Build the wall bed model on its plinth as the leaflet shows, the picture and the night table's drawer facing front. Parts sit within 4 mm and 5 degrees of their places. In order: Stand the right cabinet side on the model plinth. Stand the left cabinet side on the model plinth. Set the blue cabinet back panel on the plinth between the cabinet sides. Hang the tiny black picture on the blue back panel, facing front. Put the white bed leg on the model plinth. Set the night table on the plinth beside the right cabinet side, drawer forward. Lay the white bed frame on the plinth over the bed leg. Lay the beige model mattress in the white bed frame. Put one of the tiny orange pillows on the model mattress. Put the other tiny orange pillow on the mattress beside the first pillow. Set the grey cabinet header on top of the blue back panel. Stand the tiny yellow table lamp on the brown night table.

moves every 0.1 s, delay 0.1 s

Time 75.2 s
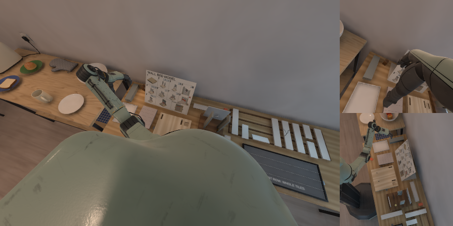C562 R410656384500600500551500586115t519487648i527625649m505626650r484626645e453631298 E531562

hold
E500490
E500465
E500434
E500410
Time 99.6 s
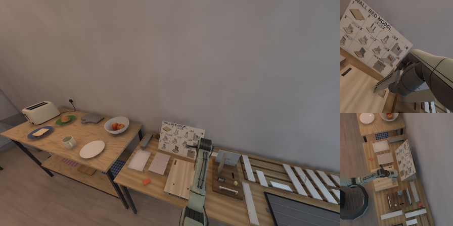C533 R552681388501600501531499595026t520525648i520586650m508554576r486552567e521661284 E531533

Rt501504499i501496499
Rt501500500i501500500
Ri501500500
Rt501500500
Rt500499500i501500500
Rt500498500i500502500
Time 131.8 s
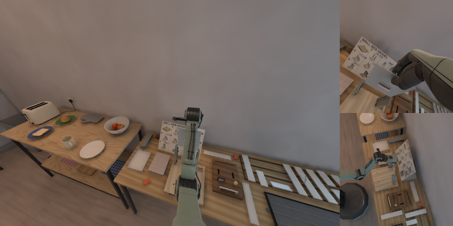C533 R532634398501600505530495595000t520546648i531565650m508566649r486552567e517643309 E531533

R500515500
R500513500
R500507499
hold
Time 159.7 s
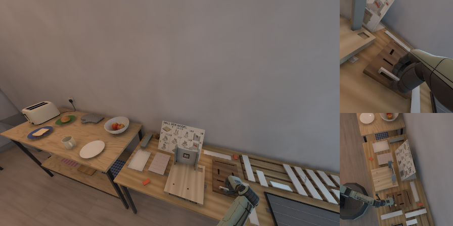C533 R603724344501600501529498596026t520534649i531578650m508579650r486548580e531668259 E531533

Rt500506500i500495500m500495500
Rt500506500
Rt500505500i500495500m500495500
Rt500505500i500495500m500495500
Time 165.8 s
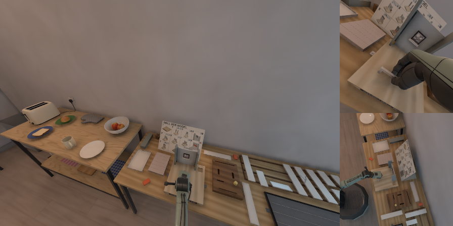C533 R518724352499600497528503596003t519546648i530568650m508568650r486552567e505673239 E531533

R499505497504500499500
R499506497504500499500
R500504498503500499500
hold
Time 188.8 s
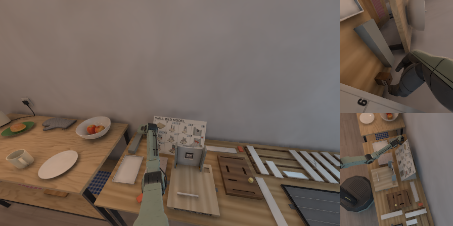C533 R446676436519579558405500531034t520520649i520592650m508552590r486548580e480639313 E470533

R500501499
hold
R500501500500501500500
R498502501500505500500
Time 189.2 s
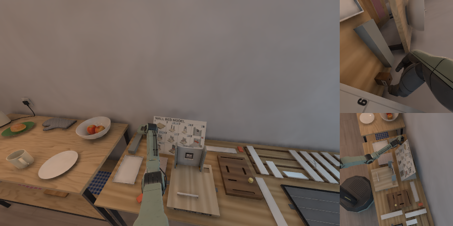C533 R446676436519579558405500531034t520520649i520592650m508552590r486548580e480639313 E470533

R497505502500508500500
R498513504500507499500
R501519507500505499500
R503520509
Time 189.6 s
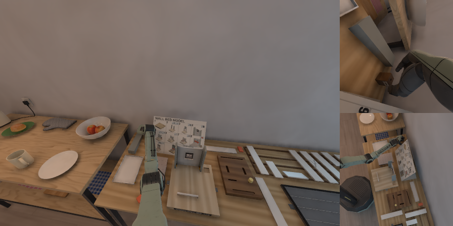C533 R446679437525579556408501540034t520520649i520592650m508552590r486548580e478639313 E470533

R504518508
R503510504
hold
R500500499
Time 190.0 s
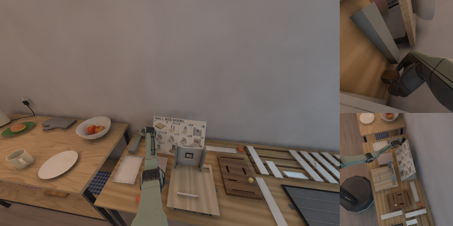C533 R447687440526579556409501542034t520520649i520592650m508552590r486548580e477637315 E470533

Rt500502500i500498500
Rt500505500i500495500
Rt500508500i500492500
Rt499511500i500490500
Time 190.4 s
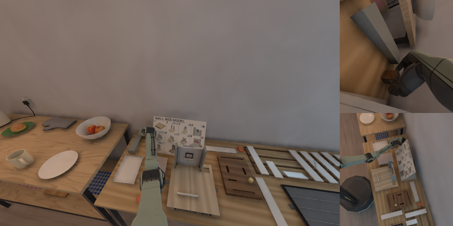C533 R447687440526579556409501542031t520521649i520590650m508552590r486548580e478637315 E470533

Rt500511500i501490500
Rt500504499i500495499m500500499r500500499
Rt501509497i501489497m500500497r500500497
Rt501516495i502483495m500499496r500500496
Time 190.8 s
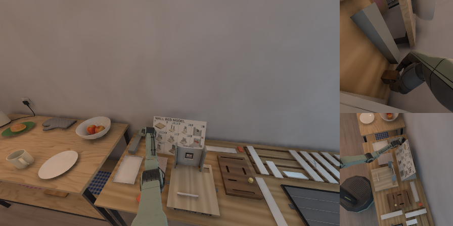C533 R447687440526579556409501542018t519530649i520582650m508552589r486548580e478637315 E470533

Rt502518495i503483495m500500496
Ri503483496m500500496r500500496
R500499500m500500496
R499494500m500500496r500500497
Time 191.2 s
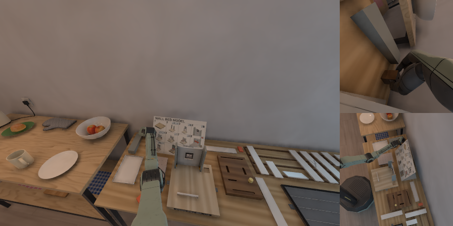C533 R447687440526579556409501542016t520531648i521581649m508552585r487548576e478637314 E470533

R499487500i502482495m500500496r500501497
R500483500
R501483500m500500496r500501497
R501489500500501500500
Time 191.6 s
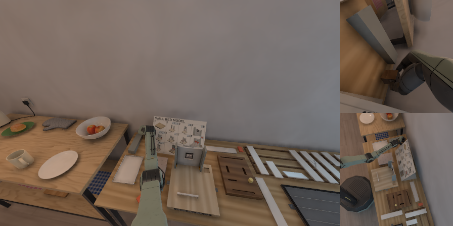C533 R447682440526579556409501541016t520531648i520581650m508552580r486549572e477637315 E470533

Rm500501497r500501497
R499500500
hold
Rm500501499r500502499
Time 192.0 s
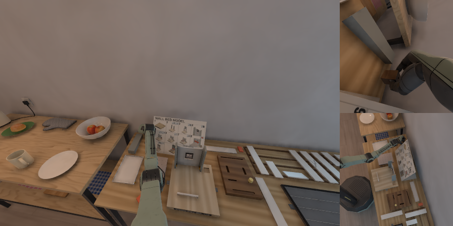C533 R447679440526579556409501542016t520531648i520581650m508553576r486550569e477637315 E470533

hold
R500498500
R500494500e501494500
R500488500e501487500
R500482500e501482500
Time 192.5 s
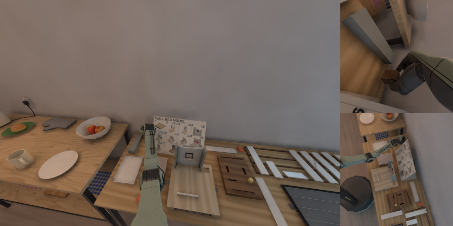C533 R447679440526579556409501542017t520531648i520581650m508554575r486552567e477636315 E470533

R500477499e500481500
R500474499e500480500
R500477500e500479500
R500481500e500479500
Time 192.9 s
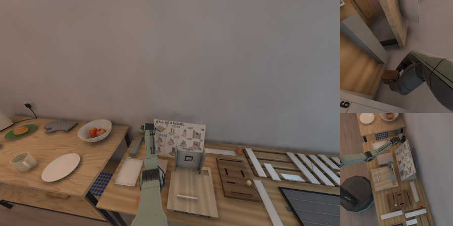C533 R447677440526579556409501542017t520531648i520581650m508554575r486552567e477637315 E470533

R500479500e500479500
R500478500e500479500
R500479500e500480500
R500482500e500481500
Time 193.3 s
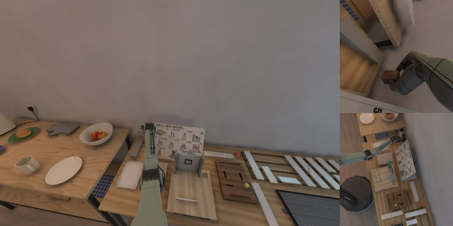C533 R447677440526579556409501542017t520531648i520581650m508554575r486552567e477637315 E470533

R500482500e500481500
R500481500e500481500
R500481500e500481500
R500481499e500481500
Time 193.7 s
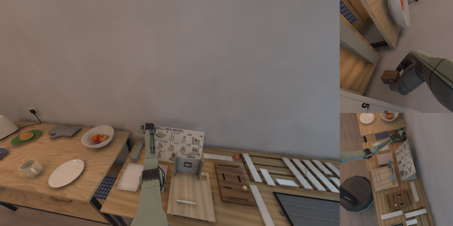C533 R447677440526579556409501542017t520531648i520581650m508554575r486552567e477637315 E470533

R500480499e500480500
R500480500e500479500
R500483500e500480500
R500488500e500483500
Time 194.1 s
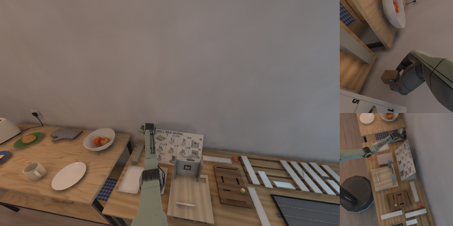C533 R447678440526579556409501542017t520531648i520581650m508554575r486552567e477636315 E470533

hold
hold
hold
hold
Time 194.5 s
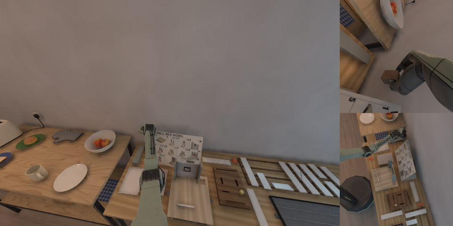C533 R447679440526579556409501542017t520531648i520581650m508554575r486552567e477637315 E470533

hold
R499486490500504500500
R498473480500510500500
R496465473500513500500
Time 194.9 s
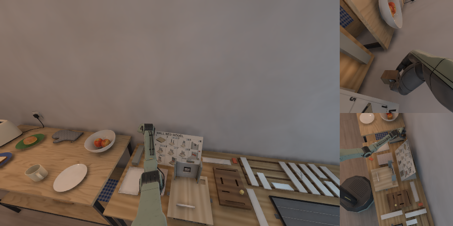C533 R447675437529579554411500546017t520531648i520581650m508554575r486552567e477638313 E470533

R496462470500515500500
R503464466500516500500
R511469463500515500500t501516496
R520477461500514499500
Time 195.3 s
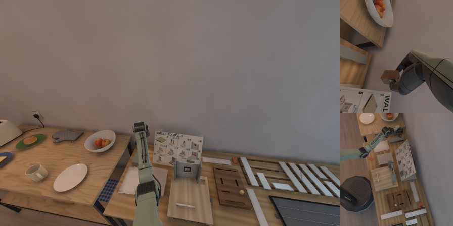C533 R448660423539579548423499564017t520531648i520581650m508554575r486552567e474646305 E470533

R528484460499512499500
R532490461499511500500
R535495462499510500500
R538500463499508499500
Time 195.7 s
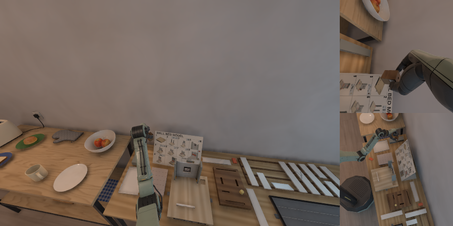C533 R459654408546579541434499575017t520531648i520581650m508554575r486552567e475654295 E470533

R540503465499507499500
R540504465499507499500
R540504465499507499500
R540505465499507499500
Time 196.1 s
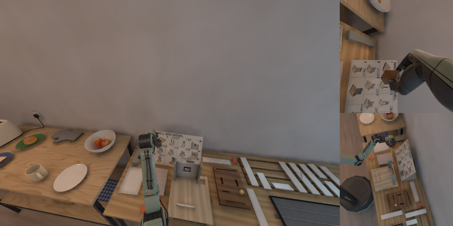C533 R478655390550579535443499582017t520531648i520581650m508554575r486552567e482662284 E470533

R540505466500507500500
R539505466500506500500
R540505465499506499500
R540505465499507499500
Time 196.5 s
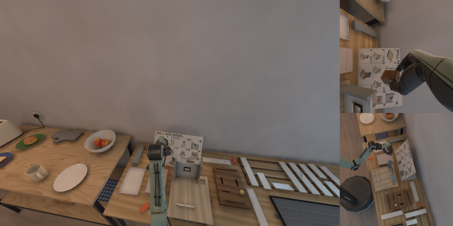C533 R493657376552579532450499587017t520531648i520581650m508554575r486552567e488668271 E470533

R539505466499507499500
R540505466499506499500
R540505466499506500500
R540507467500507500500
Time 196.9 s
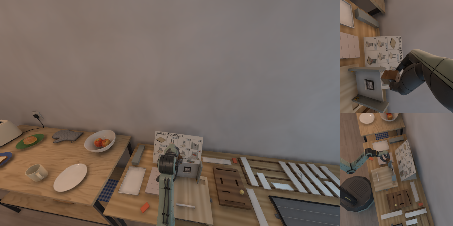C533 R513659359556579526459499591017t520531648i520581650m508554575r486552567e493671259 E470533

R540510468500508499500
R539515470499509499500
R538519472499509499500
R537526477500510499500
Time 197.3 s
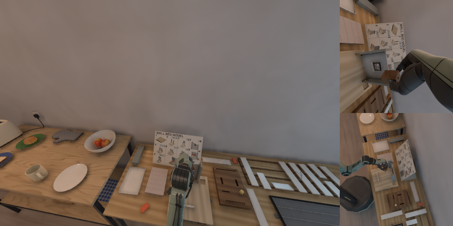C533 R531665345558579519470499595017t520531648i520581650m508554575r486552567e494673246 E470533

R536532481500512500500
R531539488500513500500
R526544494500513499500
R522547500500512499500
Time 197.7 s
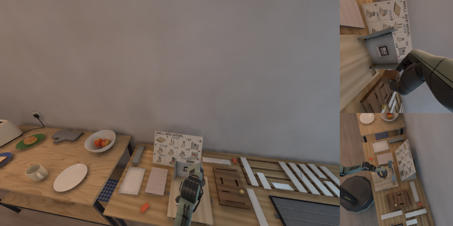C533 R546680338560580508487499599017t520531648i520581650m508554575r486552567e491673235 E470533

R519549503500512499500
R516546504500512499500
R514542504500510499500
R510538503500507499500
